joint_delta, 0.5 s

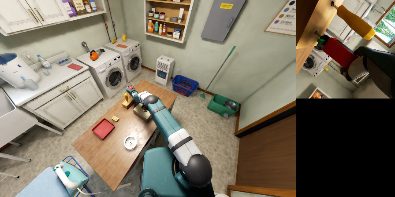R joints -31 82 56 -39 -88, 789 400 199, 98 -11 -16, 10 99 -8, 0, tips 17 38 119, 20 53 114, 6 35 100. Torso joints 869. Base. Camera 16 178 955, 63 4 -78, 6 -100 0

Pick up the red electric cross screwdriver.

R500388593517496500t503531484i501488493m498492488 B500500500
